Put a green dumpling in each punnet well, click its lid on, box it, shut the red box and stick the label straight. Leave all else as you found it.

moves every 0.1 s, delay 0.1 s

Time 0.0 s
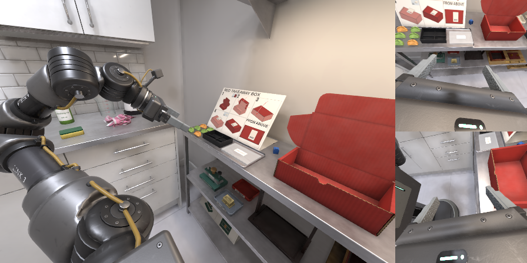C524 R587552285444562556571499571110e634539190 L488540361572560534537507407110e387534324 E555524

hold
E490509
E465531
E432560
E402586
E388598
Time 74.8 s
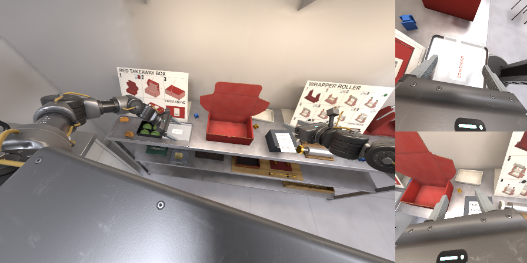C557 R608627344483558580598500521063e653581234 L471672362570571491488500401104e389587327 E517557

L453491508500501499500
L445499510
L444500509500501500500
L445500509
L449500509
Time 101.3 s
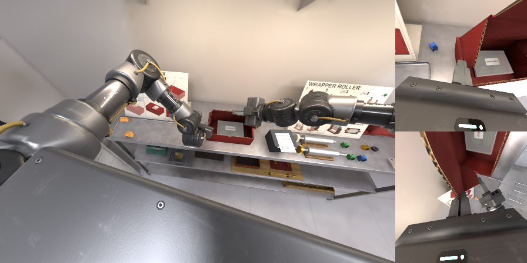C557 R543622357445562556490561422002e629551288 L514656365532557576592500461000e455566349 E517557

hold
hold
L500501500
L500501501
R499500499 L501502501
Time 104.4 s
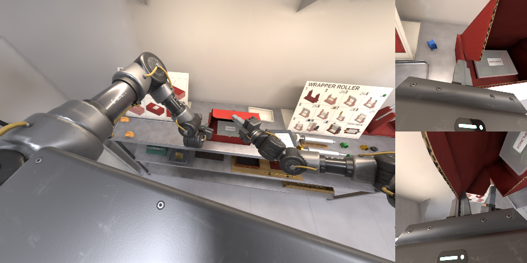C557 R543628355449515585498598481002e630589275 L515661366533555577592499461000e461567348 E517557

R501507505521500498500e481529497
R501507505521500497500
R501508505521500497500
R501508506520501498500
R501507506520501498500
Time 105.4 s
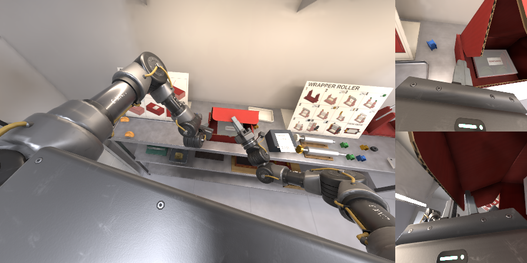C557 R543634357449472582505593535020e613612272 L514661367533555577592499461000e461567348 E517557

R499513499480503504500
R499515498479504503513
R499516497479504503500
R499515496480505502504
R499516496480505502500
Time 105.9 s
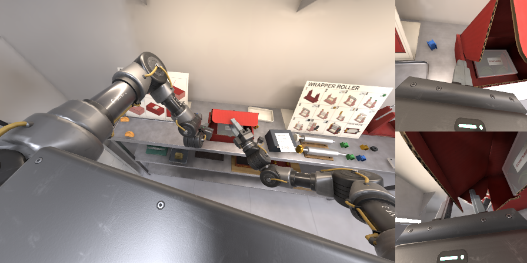C557 R543640355456496590500600505040e619608271 L514661367533555577592500461000e460567349 E517557

R499517495479505502505e508489504
R499519496479505501500
R499520496479505501505
R499520496479505501500
R499520495480504500500
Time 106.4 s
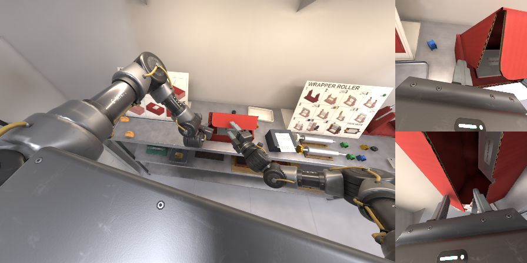C557 R542647352464524590496596473056e622604272 L514660367533555577592500461000e460567349 E517557

R499521496481503500500
R500524496483502500500
R500525498488501500500e498494507
R500525499e496501503
R500524499497500500500
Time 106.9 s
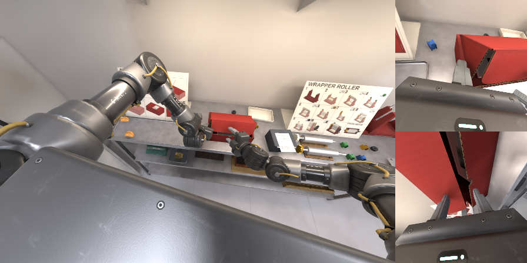C557 R542656348468547582493585448056e623600275 L514661367533555577592500461000e460567349 E517557

R500524497
R499520496
R499518493
R498511489
R498504485
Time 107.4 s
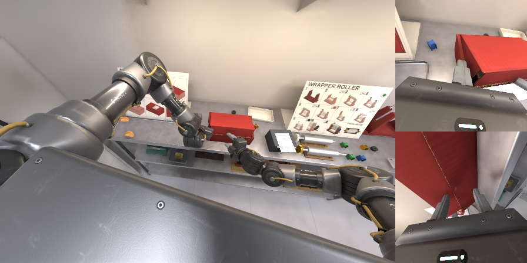C557 R541665345468549582493584447055e621605272 L514661367533555577592500461000e460567348 E517557

R499501489
R500501496 L499509500
hold
hold
hold
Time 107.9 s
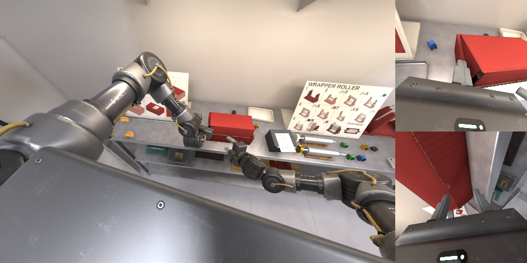C557 R541666340468549581493584446055e621607270 L514661367533555577592500461000e460567348 E517557

hold
hold
R500501503
hold
hold
hold
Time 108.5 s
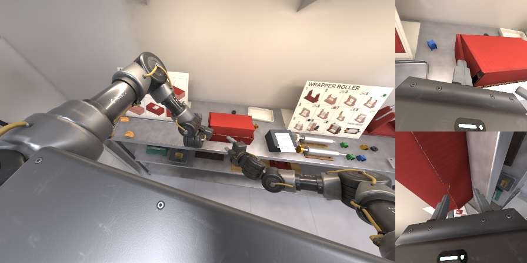C557 R541666341468549581493584446055e621607270 L514661366533555577592499461000e460567348 E517557

R500489501
R500476500e509486505
R500463500e513480507
R501459501e514477507
R503464506
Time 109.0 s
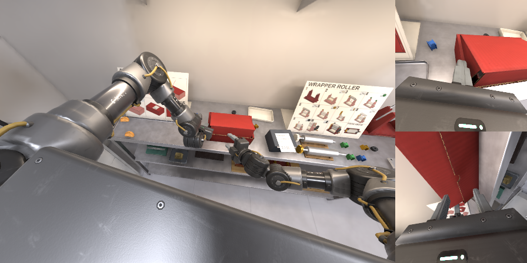C557 R541655340468549581493584446055e624602272 L514660367533555577592499461000e460567348 E517557

R505475512
R508491519
R509501524499499500500
R510507526
R509508525
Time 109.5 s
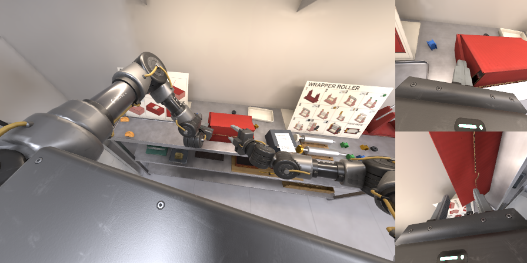C557 R544648347468549581493584446055e628594275 L514661367533555577592500461000e460567348 E517557

R507513516500499500500e497499504
R504519505e496506500
R501524497e495512496
R500525494e494516494
R499525494e494515494
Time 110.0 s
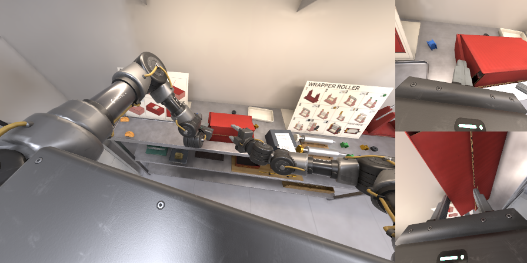C557 R546655351467549581494584446056e626595276 L514661367533555577592499461000e460567348 E517557

R500525495e493514495
R500522498
R500519499
R500516500
R500514501
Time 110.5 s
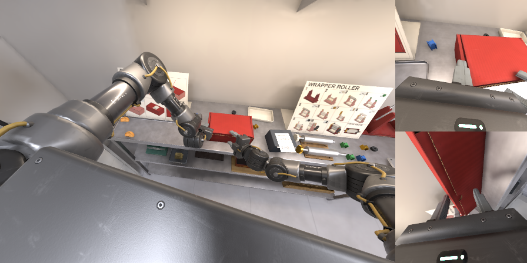C557 R546666349467549581494584446056e623601274 L514661367533555577592499461000e461567348 E517557

R500510501
hold
hold
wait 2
E491499
E467497
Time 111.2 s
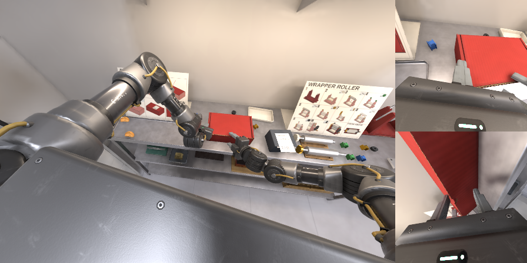C557 R546668349467549581494584446056e622603273 L514661367533555577592499461000e460567348 E517557

E435493
E406489
E394488
E403489
E430492
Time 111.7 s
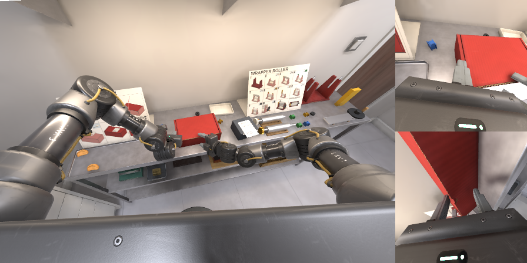C554 R496669356438549561515584448056e596604317 L461662360500555583600499500000e418568322 E494554

hold
hold
hold
hold
hold
hold
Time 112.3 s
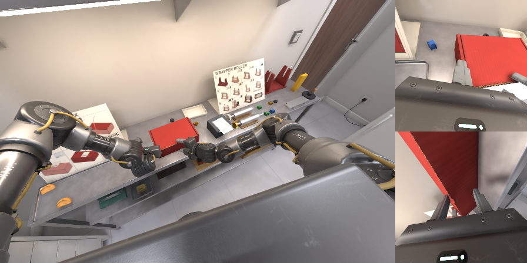C553 R474669353428549549525584452056e579604332 L438662350484555582598499519000e403568305 E483553

R500500501
R500491500
R502480499500501500464
R510472501504504501500e512491503
R520471503508507501500e516498498
R529474506511510501500
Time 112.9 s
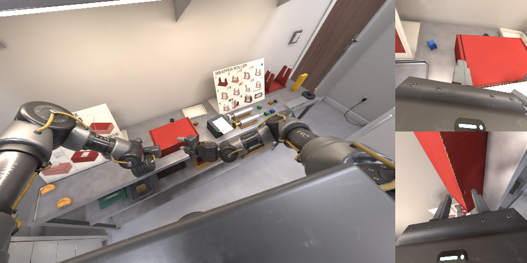C553 R477661352429547553523586454041e582602333 L438662350484555582598499519000e403568305 E483553

R535477509514513501500
R538479510515514502500
R542480510516515502500
R548481509516515502500e520530464
R553483507515514501500e529529456
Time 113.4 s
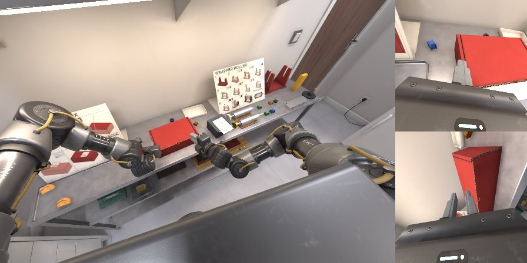C553 R495649355442531575513595471020e590609325 L438662350484555582598499519000e403568305 E483553

R559487505512512501500e541520453
R562491502509509501500e549508454
R563497500e555495458
R561501498
R559503496
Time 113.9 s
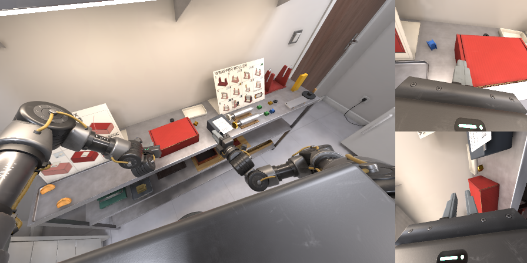C553 R524644356453518586508598484020e611615305 L438662350484555582598499519000e403568305 E483553

R559503496501500500500
R559504497
R556504501
R536507516500499500500
R512509533e500489512
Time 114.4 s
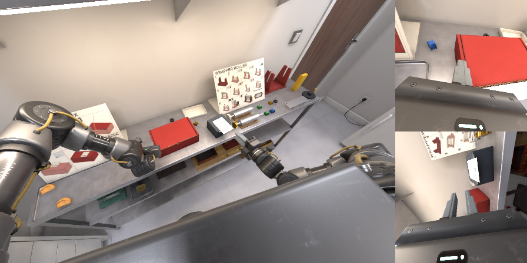C553 R552646354453517587508598485020e633599296 L438661350484555582598500519000e403568305 E483553

R493508538
R486506530
R488503516
R495501507
hold
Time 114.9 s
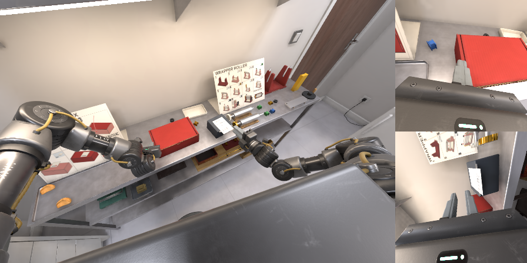C553 R550648367452517586508599485020e630598301 L438662350485555582598499519000e403568305 E483553

hold
hold
hold
R498511503
R498521505
R497529507
